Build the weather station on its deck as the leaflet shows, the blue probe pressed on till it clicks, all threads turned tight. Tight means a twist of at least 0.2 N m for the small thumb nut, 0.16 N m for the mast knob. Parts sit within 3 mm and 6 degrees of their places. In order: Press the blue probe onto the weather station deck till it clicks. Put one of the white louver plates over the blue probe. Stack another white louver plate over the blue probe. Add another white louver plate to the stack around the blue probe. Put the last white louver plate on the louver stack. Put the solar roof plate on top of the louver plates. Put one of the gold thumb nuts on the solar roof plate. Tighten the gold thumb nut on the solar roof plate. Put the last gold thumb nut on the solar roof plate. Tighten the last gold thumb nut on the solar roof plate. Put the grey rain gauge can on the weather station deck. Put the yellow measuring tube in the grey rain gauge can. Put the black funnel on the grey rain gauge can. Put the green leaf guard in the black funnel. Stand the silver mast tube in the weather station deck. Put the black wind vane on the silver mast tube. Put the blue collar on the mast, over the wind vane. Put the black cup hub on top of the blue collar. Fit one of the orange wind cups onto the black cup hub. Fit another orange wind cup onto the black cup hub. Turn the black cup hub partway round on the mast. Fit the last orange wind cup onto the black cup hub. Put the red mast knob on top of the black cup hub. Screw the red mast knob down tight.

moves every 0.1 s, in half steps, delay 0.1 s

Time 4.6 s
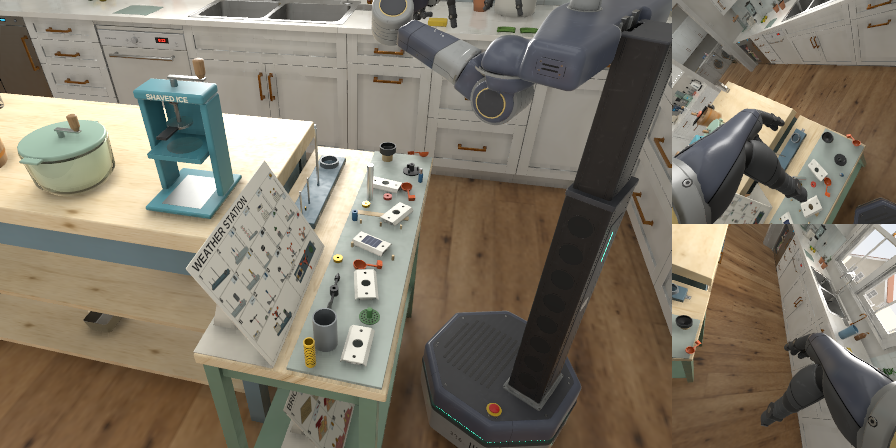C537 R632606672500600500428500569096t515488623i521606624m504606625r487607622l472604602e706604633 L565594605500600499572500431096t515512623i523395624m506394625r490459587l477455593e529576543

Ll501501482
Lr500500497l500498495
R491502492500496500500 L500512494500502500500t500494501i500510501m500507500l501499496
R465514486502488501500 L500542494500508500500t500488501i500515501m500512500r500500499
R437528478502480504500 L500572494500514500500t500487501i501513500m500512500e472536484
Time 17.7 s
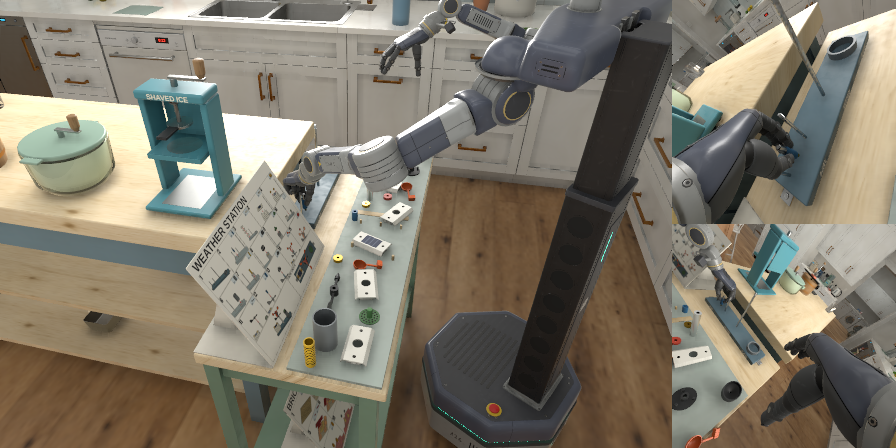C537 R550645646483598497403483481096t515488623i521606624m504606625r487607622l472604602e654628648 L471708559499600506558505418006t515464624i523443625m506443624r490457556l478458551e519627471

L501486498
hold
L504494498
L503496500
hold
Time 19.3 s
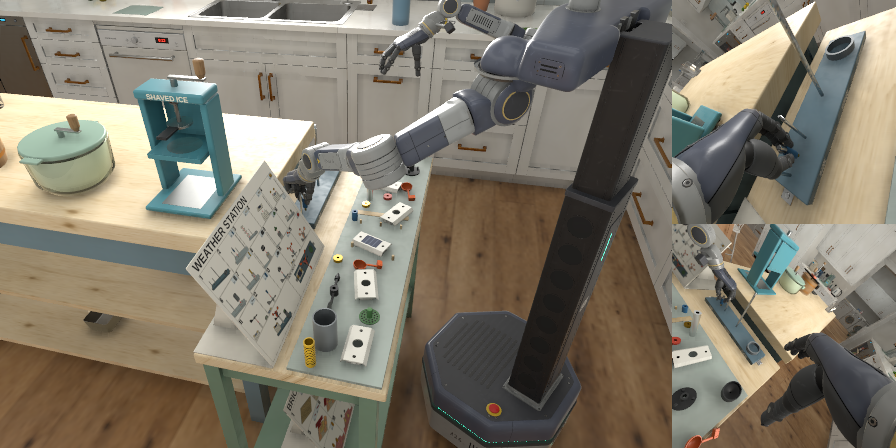C537 R550645646483599497403483481096t515488623i521606624m504606625r487607622l472604602e655628648 L471708559501600504557503418006t515464624i523443625m506443625r490457556l478458551e518626471

L503504500t503484494m500505498
L503504500
L503504500
L503508500
L503510500
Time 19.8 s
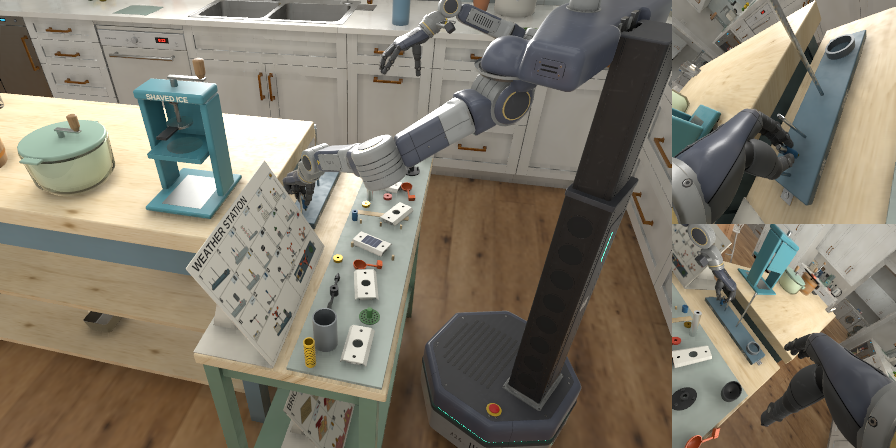C537 R550645646483598497403483481096t515488623i521606624m504606625r487607622l472604602e655628648 L471709559501600504557503418006t515464624i523443625m506443625r490457556l478458551e518627472

L503510500
hold
hold
L504498498499500502500e497488500
L504488498
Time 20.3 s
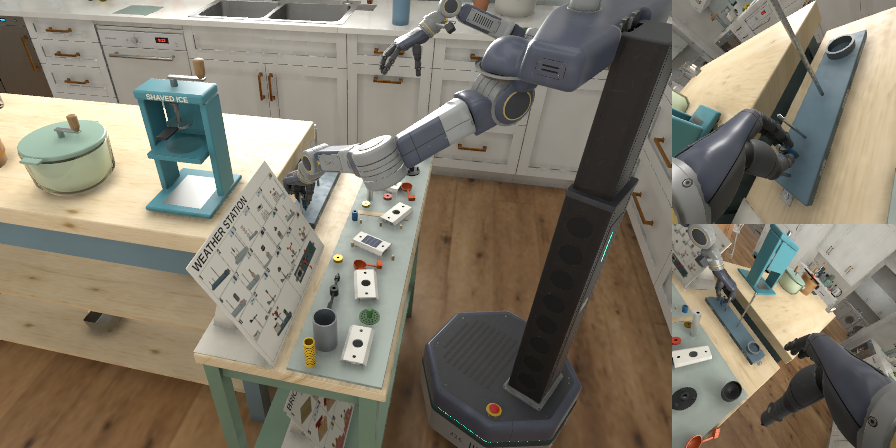C537 R550645646483598497403483481096t515488623i521606624m504606625r487607622l472604602e654628648 L471709559500600504557503418006t515464624i523443625m506443625r490457556l478458551e518627472

L501488498500500503500
hold
hold
L503496500
hold
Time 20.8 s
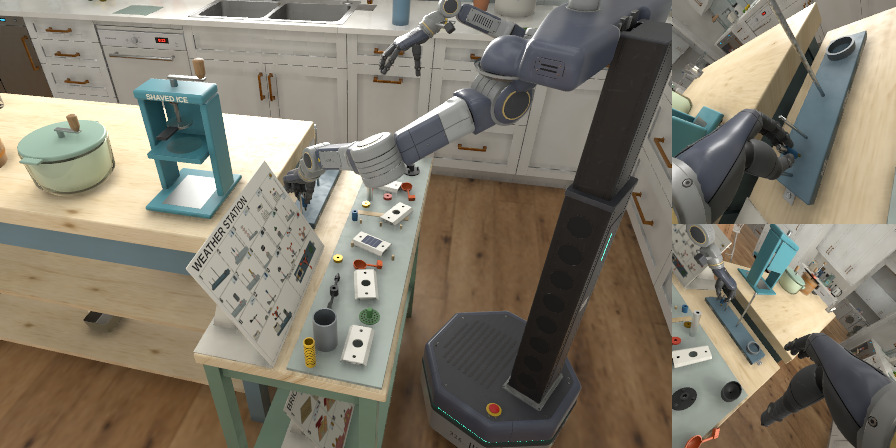C537 R550645646483599497403483481096t515488623i521606624m504606625r487607622l472604602e655628648 L471707559499600504557504418006t515464624i523443625m506443625r490457556l478458551e518625471

L501500498
L503502497
hold
L504502498
L503502500t503485495
L501504498
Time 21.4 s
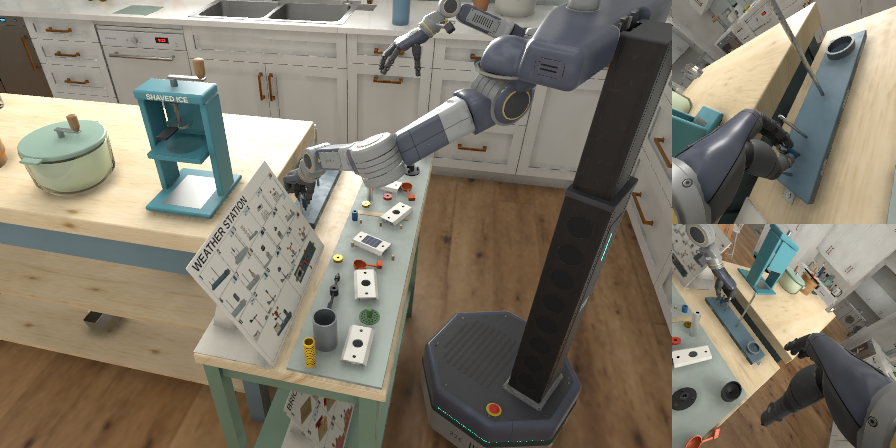C537 R550645646483599497403483481096t515488623i521606624m504606625r487607622l472604602e655628647 L471708559499600504557504418006t515464624i523443625m506443625r490457556l478458551e518625471

L503504500
L503506500
L503506500
L503510500
hold
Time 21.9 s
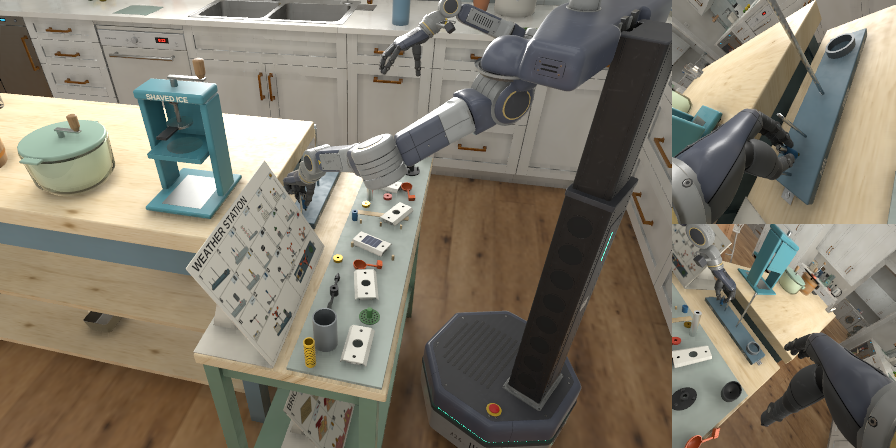C537 R550645646483598497403483481096t515488623i521606624m504606625r487607622l472604602e655628647 L471709559499600504557504418006t515464624i523443625m506443625r490457556l478458551e518626471

hold
hold
L503496500500500500500
L503486500
R501498498 L503486500
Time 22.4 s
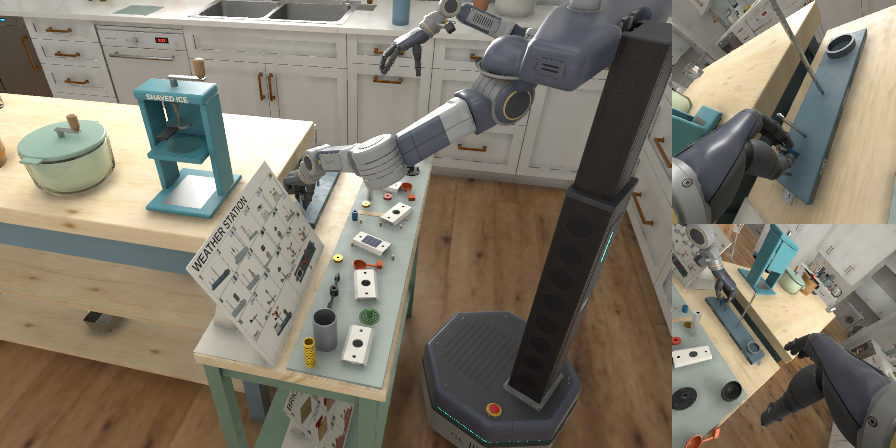C537 R550645646483598497403483481096t515488623i521606624m504606625r487607622l472604602e655628647 L471708559499600504557504418006t515464624i523443625m506443625r490457556l478458551e518626471

hold
hold
hold
hold
hold
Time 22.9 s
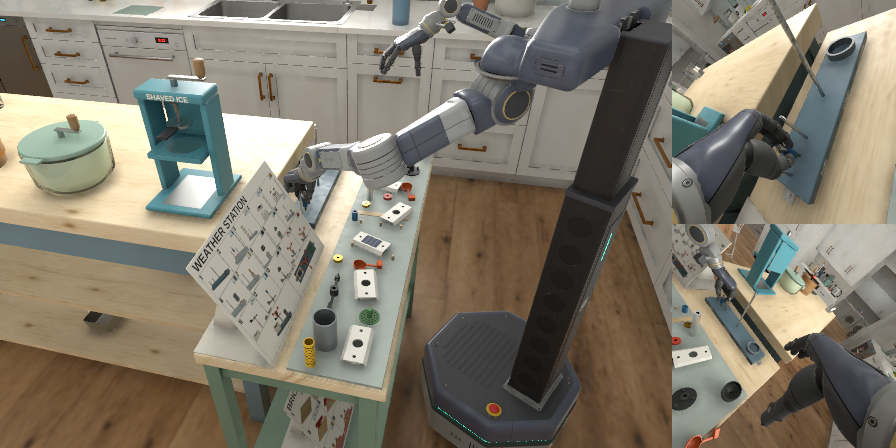C537 R550645646483599497403483481096t515488623i521606624m504606625r487607622l472604602e655628648 L472707559499600504557504418006t515464624i523443625m506443625r490457556l478458551e518625471

L502502501
L500504500
L501502498498500499500
L503502500
L503502500
L503504500
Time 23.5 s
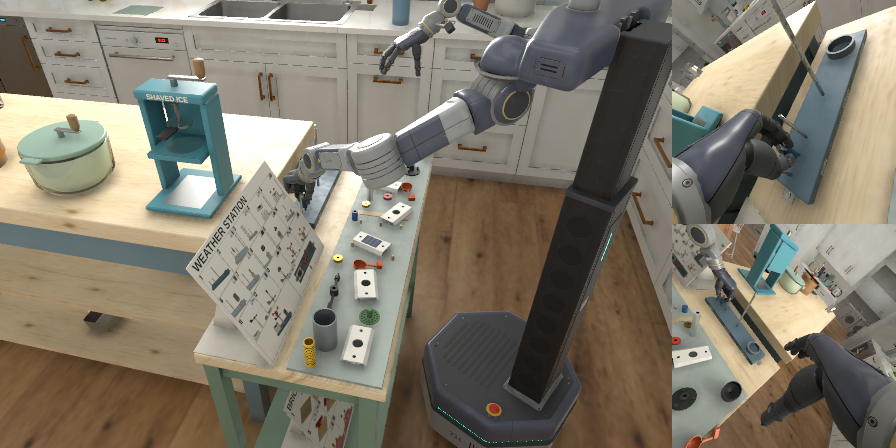C537 R550645646483599497403483481096t515488623i521606624m504606625r487607622l472604602e655628647 L471708559499600504557503418006t515464624i523443625m506443625r490457556l478458551e518626471

L501504498
L503504500
L503508500
L503510500
hold
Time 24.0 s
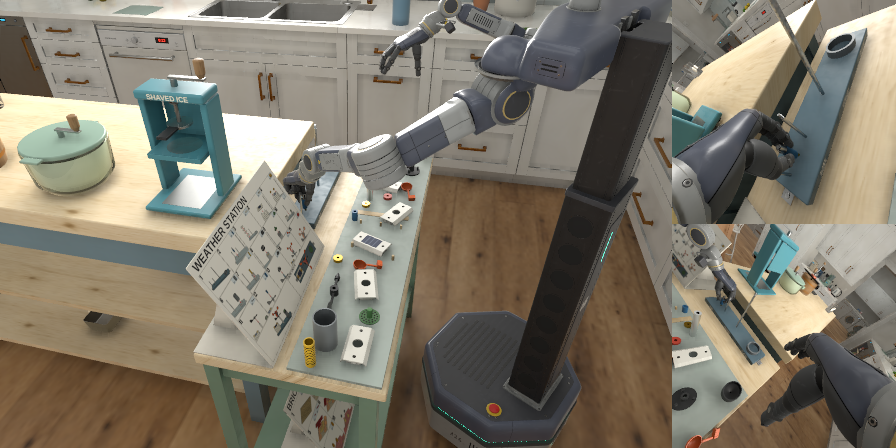C537 R550645646483598497403483481096t515488623i521606624m504606625r487607622l472604602e655628647 L471709559499600504557504418006t515464624i523443625m506443625r490457556l478458551e518627472

L503510500
hold
hold
L504498498e497490500
L504486498499500502500
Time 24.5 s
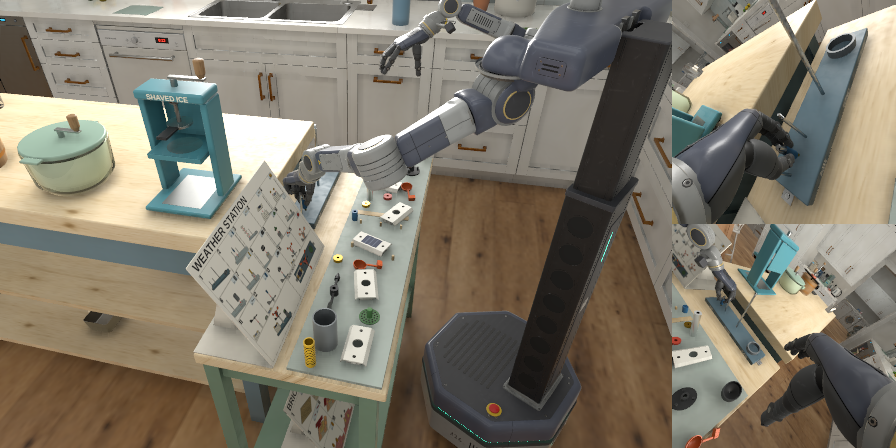C537 R550645646483598497403483481096t515488623i521606624m504606625r487607622l472604602e654628647 L471709559499600504557504418006t515464624i523443625m506443624r490457556l478458551e518627472

L502486501500500503500
hold
hold
hold
hold
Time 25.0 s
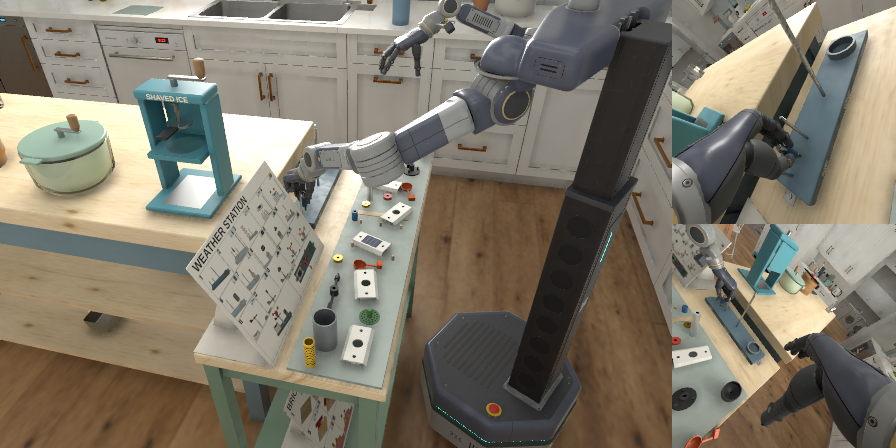C537 R550645646483599497403483481096t515488623i521606624m504606625r487607622l472604602e655628648 L471707559498600504557504418006t515464624i523443625m506443625r490457556l478458551e518625471

hold
L503502500
L504504498501500498500
hold
L501502498
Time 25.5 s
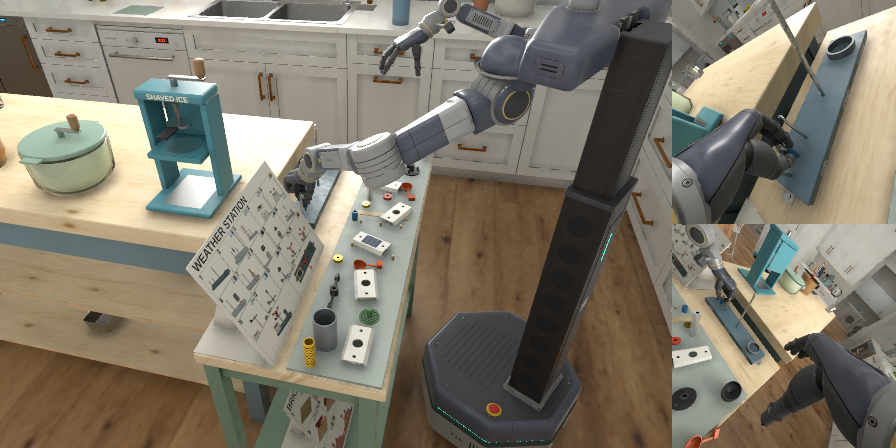C537 R550645646483599497403483481096t515488623i521606624m504606625r487607622l472604602e655628647 L471708559499600504557504418006t515464624i523443625m506443625r490457556l478458551e518625471

L501504498
hold
L503504500
L503506500
L504508498
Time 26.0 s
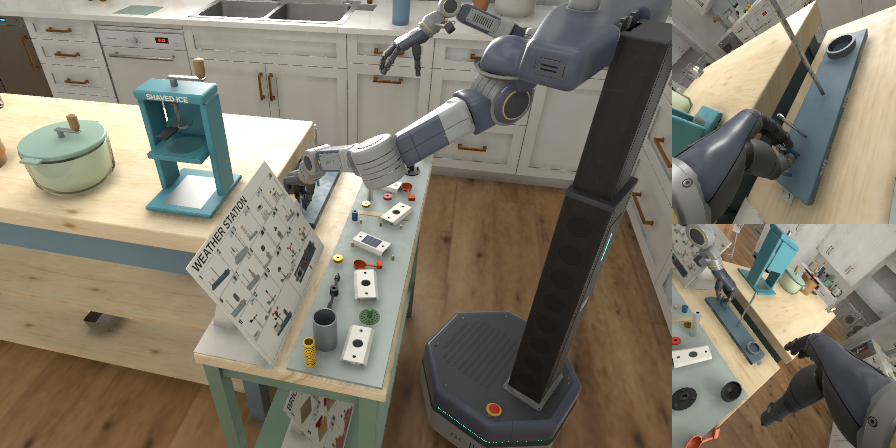C537 R550645646483599497403483481096t515488623i521606624m504606625r487607622l472604602e655628647 L471709559499600505557505418006t515464624i523443625m506443625r490457556l478458551e518626471

L504510498
hold
L503510500
hold
L504510498
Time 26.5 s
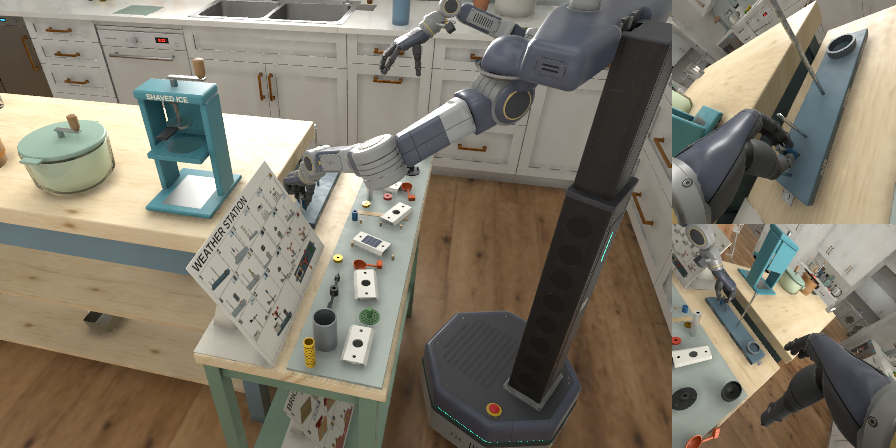C537 R550645646483598497403483481096t515488623i521606624m504606625r487607622l472604602e655628647 L471709559498600505557505418006t515464624i523443625m506443624r490457556l478458551e518626471

L504508498
L504498498497500500500
L504488501496500502500
L503488500
L503490500
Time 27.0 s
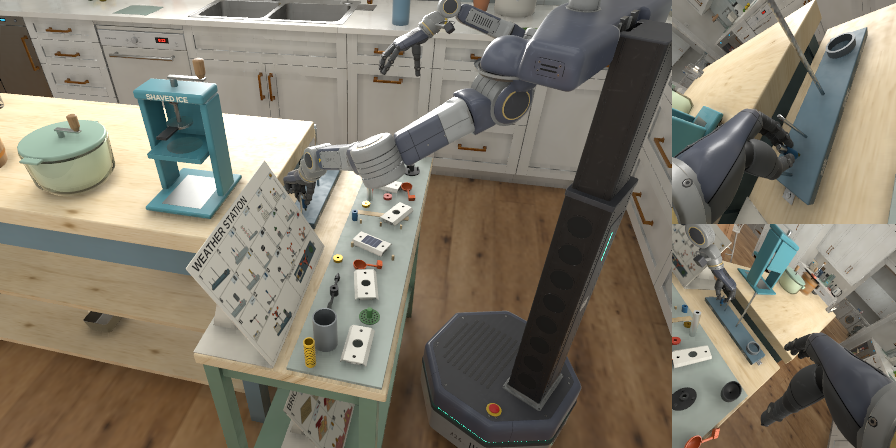C537 R549645646483599497403483481096t515488623i521606624m504606625r487607622l472604602e654628647 L471708559498600503557504418006t515464624i523443625m506443625r490457556l478458551e518626471

hold
hold
hold
hold
L501502498501500498500
L501504498503500497500
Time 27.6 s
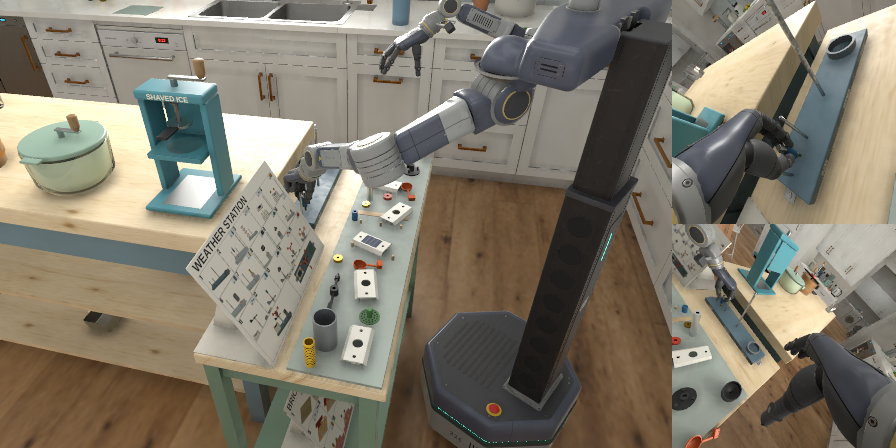C537 R550645646483599497403483481096t515488623i521606624m504606625r487607622l472604602e655628648 L471707559498600503557504418006t515464624i523443625m506443625r490457556l478458551e518625471

hold
L503502497m500504499
L504502498
L503504500
L503504500
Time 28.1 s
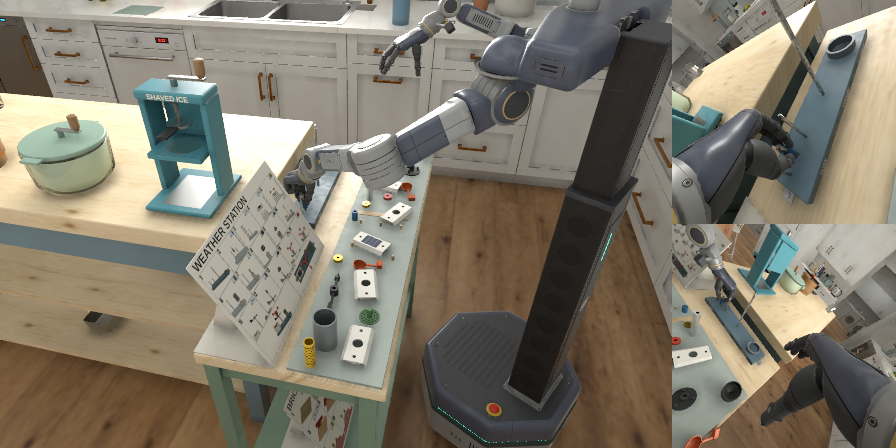C537 R550645646483599497403483481096t515488623i521606624m504606625r487607622l472604602e655628647 L471708559499600504557504418006t515464624i523443625m506443625r490457556l478458551e518626471

L503506500
L503508500
L501510498e498500506
L501512498
hold
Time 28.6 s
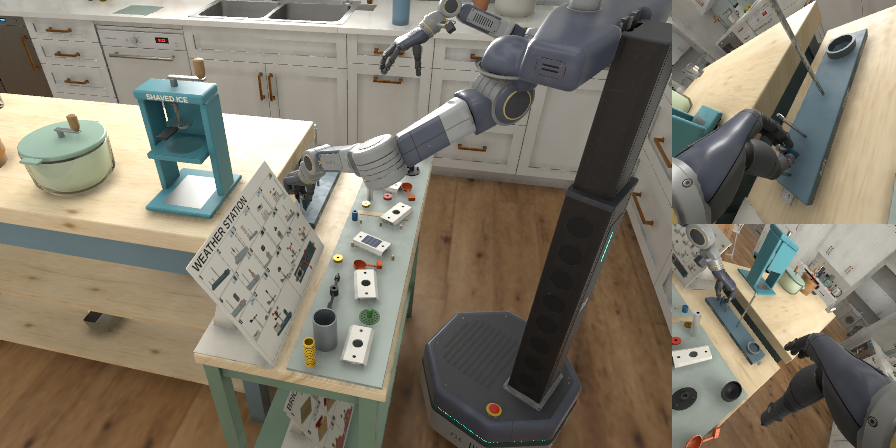C537 R550645646483598497403483481096t515488623i521606624m504606625r487607622l472604602e655628647 L471709559499600505557505418006t515464624i523443625m506443625r490457556l478458551e518626472

hold
L504496498
L504486498499502502500
L503486500498500506500
L503492500498500509500
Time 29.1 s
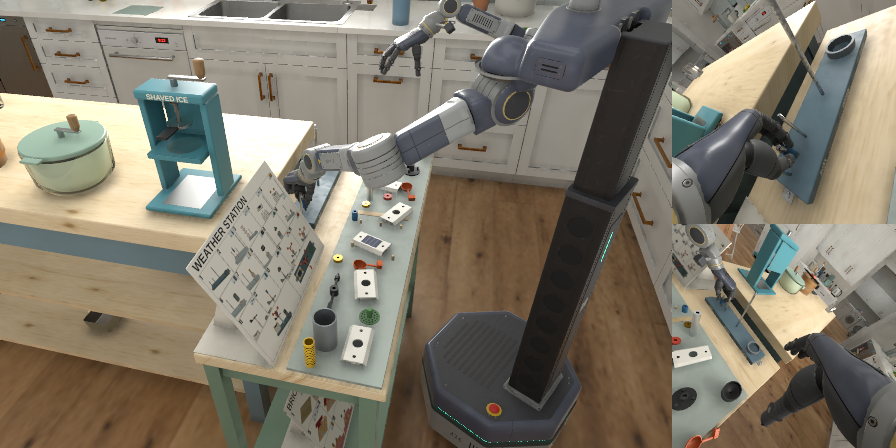C537 R550645646483599497403483481096t515488623i521606624m504606625r487607622l472604602e654628648 L471708559498600504557504418006t515464624i523443625m506443625r490457556l478458551e518625471

hold
hold
L503500500
hold
hold
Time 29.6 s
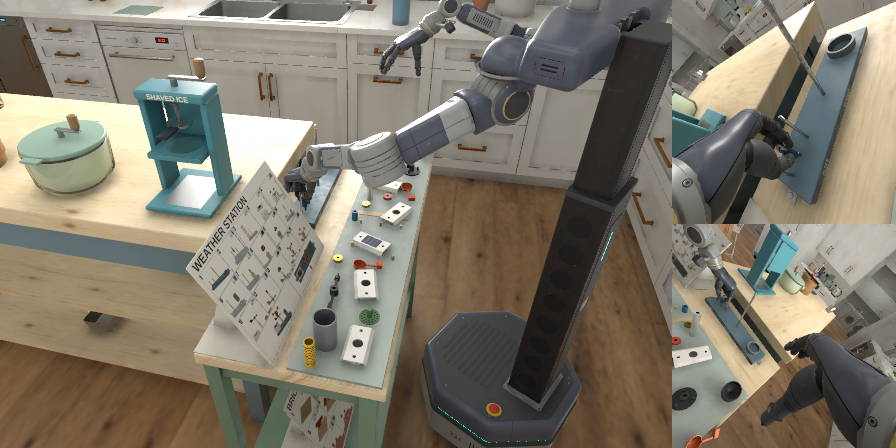C537 R550645646483598497403483481096t515488623i521606624m504606625r487607622l472604602e655628648 L471707559495600503556506418006t515464624i523443625m506443625r490457556l478458551e518625471

L503500500
L503502500501500498500t502485495m499505497
L503504500
hold
L503502500
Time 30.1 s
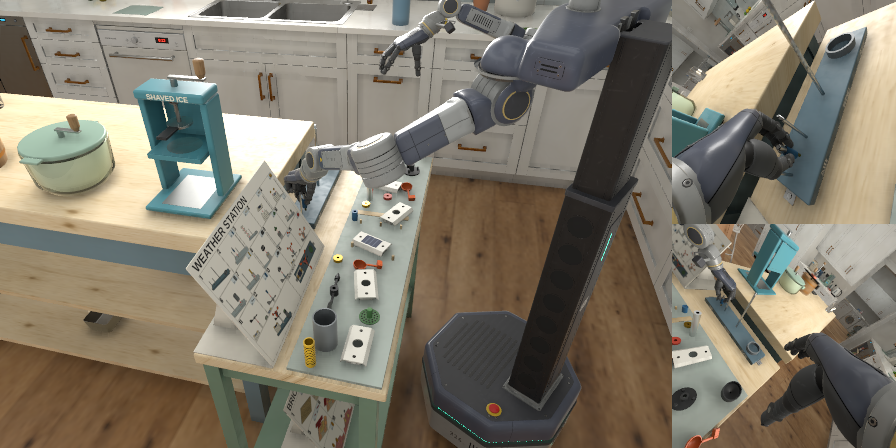C537 R550645646483599497403483481096t515488623i521606624m504606625r487607622l472604602e655628648 L471708559496600504556505418006t515464624i523443625m505443625r490457556l478458551e518625471

L501502498m500504499
L503504500
L503506500
L504510498e499500504
L504512498
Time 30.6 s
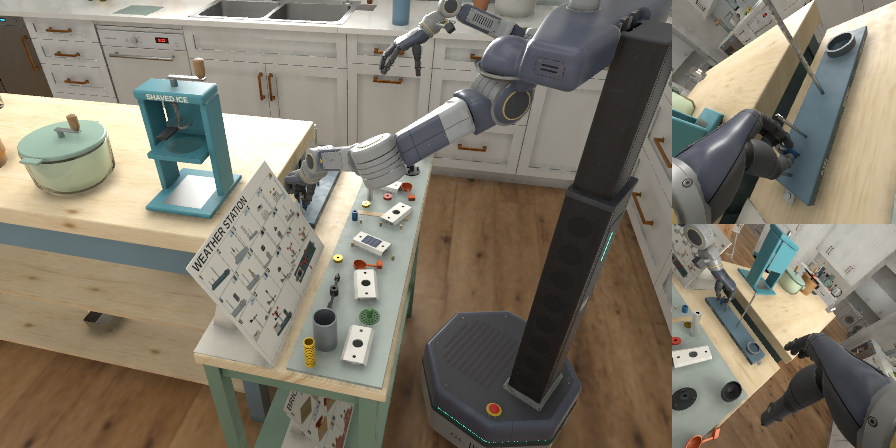C537 R550645646483598497403483481096t515488623i521606624m504606625r487607622l472604602e655628648 L471709559495600504557506418006t515464624i523443625m505443625r490457556l478458551e518626471

hold
hold
L504500498
L506490500
L503488500
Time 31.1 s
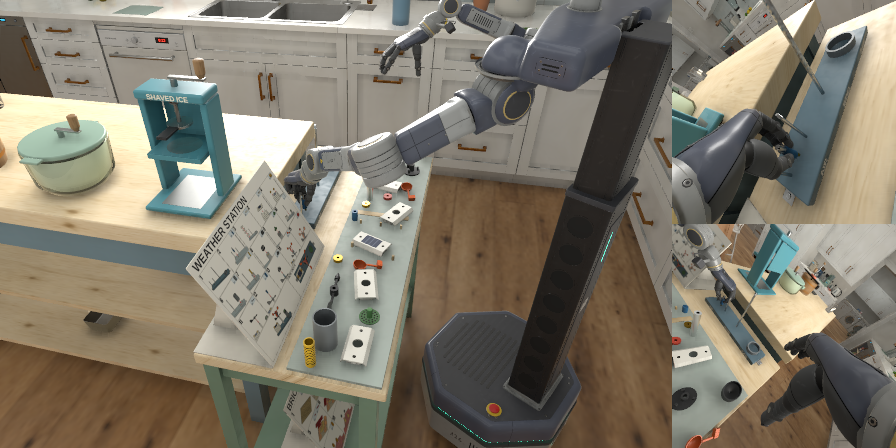C537 R550645646483598497403483481096t515488623i521606624m504606625r487607622l472604602e654628647 L471708559495600504556506418006t515464624i523443625m505443625r490457556l478458551e518625471

L503490500499500502500
hold
hold
hold
L501500498
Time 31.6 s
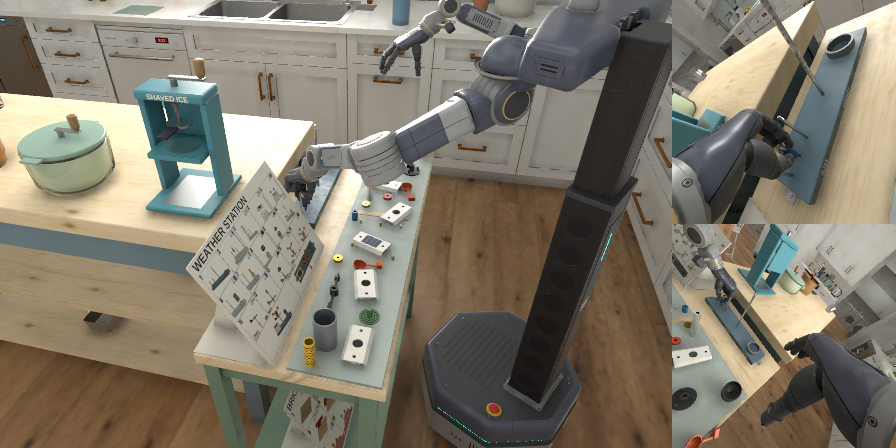C537 R550645646483598497403483481096t515488623i521606624m504606625r487607622l472604602e655628648 L472707559495600503556505418006t515464624i523443625m505443625r490457556l478458551e518624471

hold
L503502500503500500500
L503502500
L503502497
L503502497
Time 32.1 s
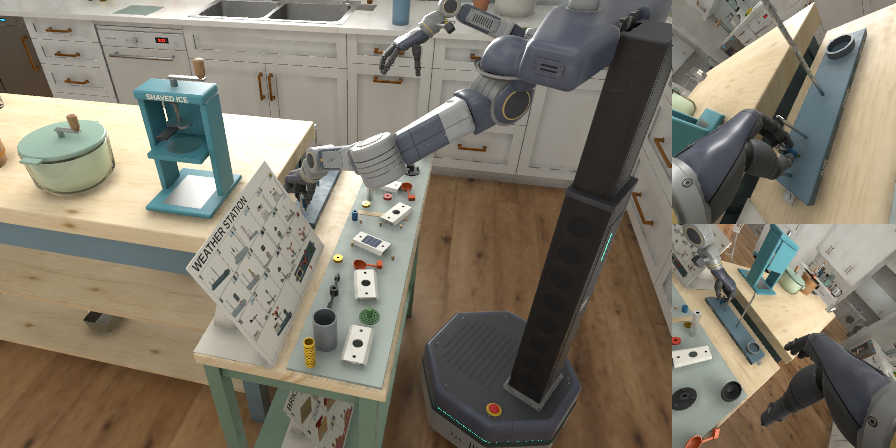C537 R550645646483599497403483481096t515488623i521606624m504606625r487607622l472604602e655628648 L472708559495600504556506418006t515464624i523443625m505443625r490457556l478458551e518625471

L501504498
L503504500
L503504500
L503508500
L503510500
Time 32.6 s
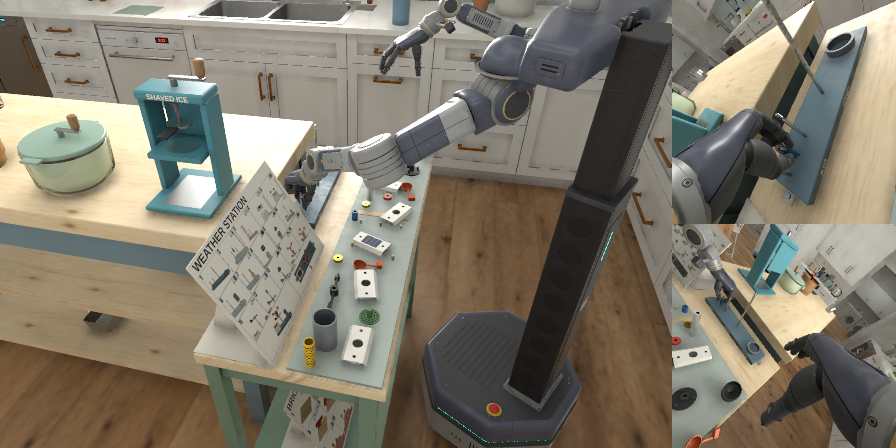C537 R550645646483598497403483481096t515488623i521606624m504606625r487607622l472604602e655628647 L471709559495600504556506418006t515464624i523443625m505443625r490457556l478458551e518626471

L503512500
hold
hold
L506498500497500500500
L506488500497500503500
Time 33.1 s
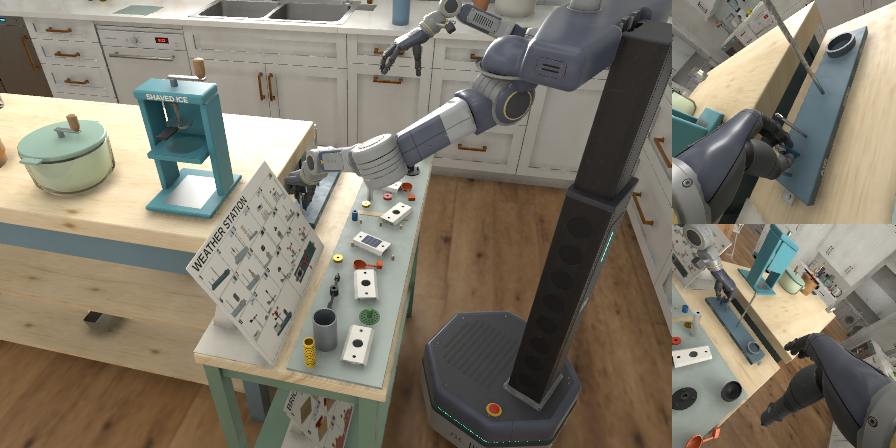C537 R550645646483598497403483481096t515488623i521606624m504606625r487607622l472604602e654628647 L471709559495600504556507418006t515464624i523443625m505443625r490457556l478458551e518626471

L502488501t503486496m501505498
hold
hold
hold
hold
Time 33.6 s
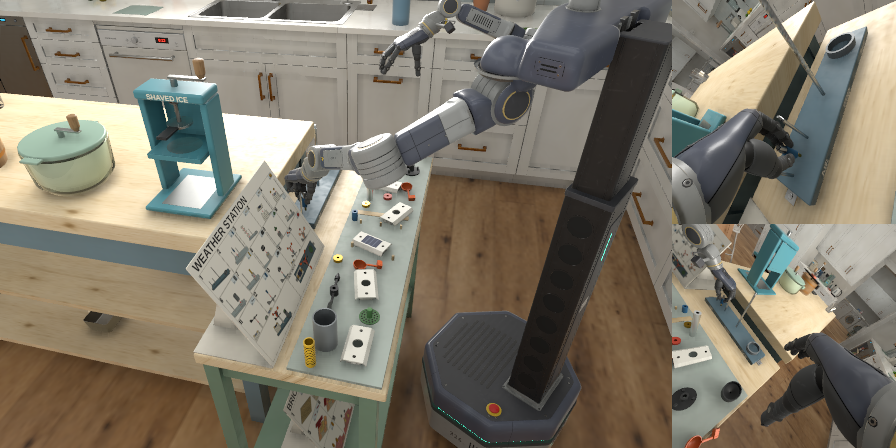C537 R550645646483599497403483481096t515488623i521606624m504606625r487607622l472604602e655628648 L471707559494600503556506418006t515464624i523443625m506443625r490457556l478458551e518625470

hold
L501502498498500496500
L501502498497500492500e487484518
L500502500
hold
L503502500
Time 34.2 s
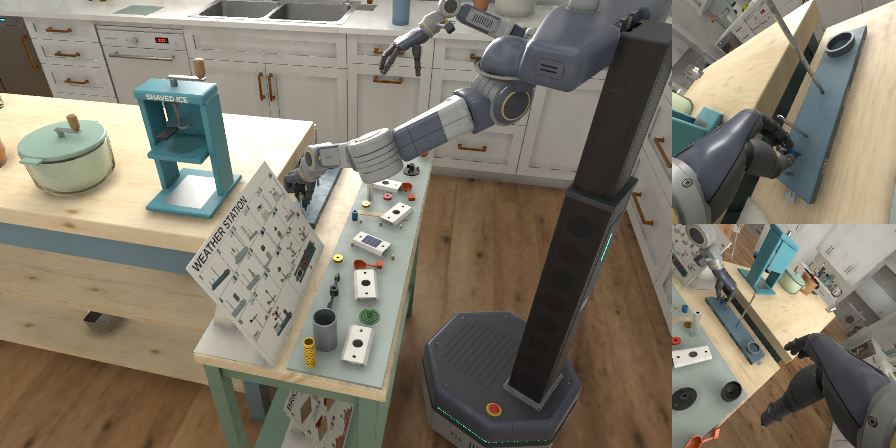C537 R550645646483599497403483481096t515488623i521606624m504606625r487607622l472604602e655628648 L471708559497600502557503418006t515464624i523443625m506443625r490457556l478458551e517623472

L504502498
L504504498
L501506498
L501508498498500499500
L503512500
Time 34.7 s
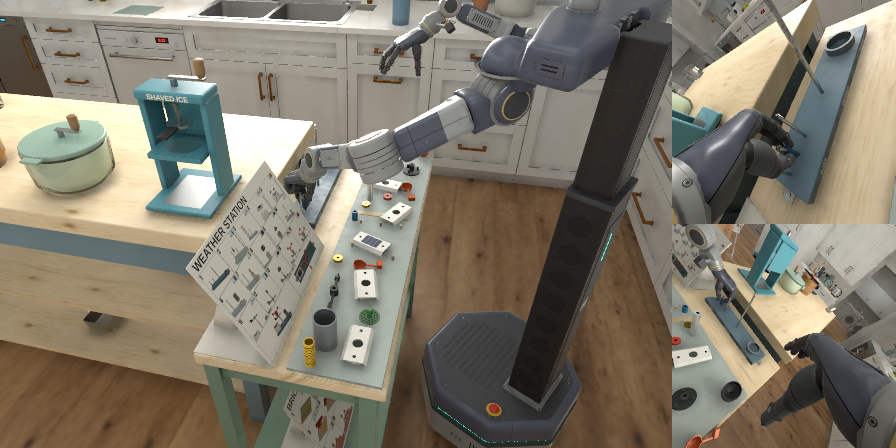C537 R550645646483598497403483481096t515488623i521606624m504606625r487607622l472604602e655628648 L471709559497600502557503418006t515464624i523443625m506443625r490457556l478458551e517624472

hold
hold
L504500498497500500500
L504488498495500503500
L503488500
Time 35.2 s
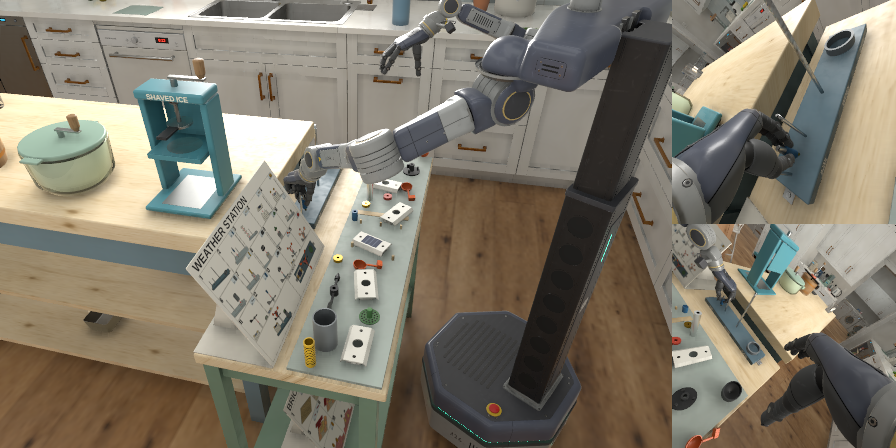C537 R550645646483598497403483481096t515488623i521606624m504606625r487607622l472604602e654628648 L471708559497600501557502418006t515464624i523443625m506443625r490457556l478458551e517624473

hold
hold
hold
hold
hold
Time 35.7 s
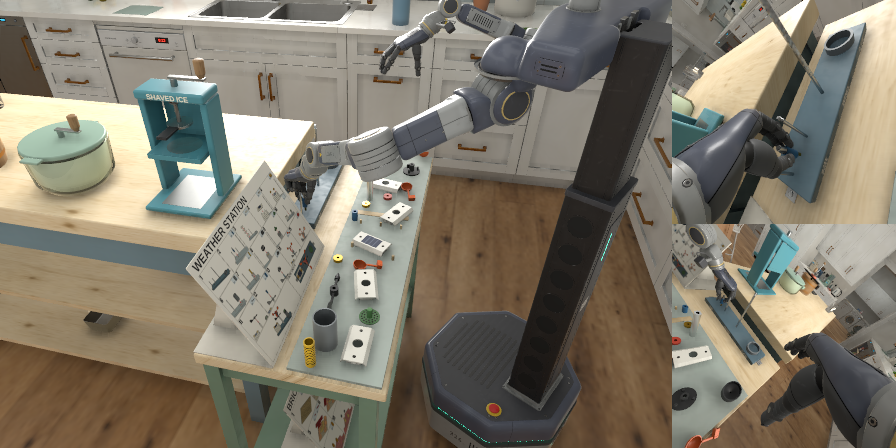C537 R550645646483598497403483481096t515488623i521606624m504606625r487607622l472604602e655628648 L472707559496600499557502418006t515464624i523443625m506443625r490457556l478458551e516622473

L502498501501500498500
L503498503503500497500m499506497
L503500503
hold
L503502500
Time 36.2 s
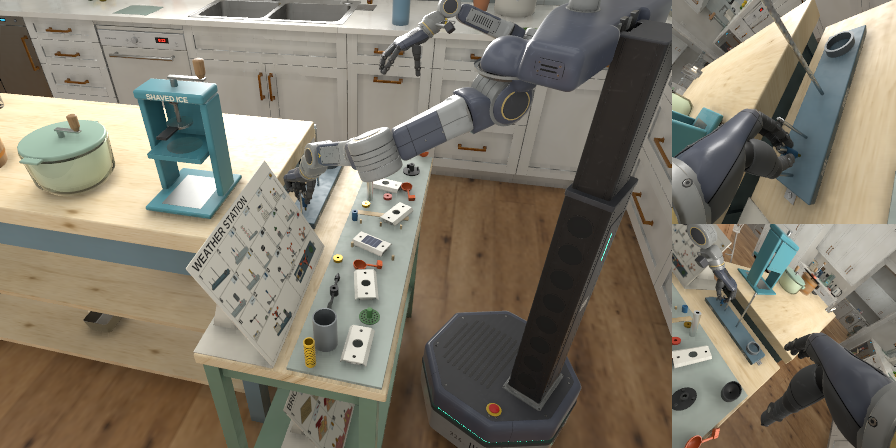C537 R550645646483599497403483481096t515488623i521606624m504606625r487607622l472604602e655628648 L471707560497600500557502418006t515464624i523443625m505443625r490457556l478458551e516623473

L503504500
L503504500
L503504500
L503506500
L503506500
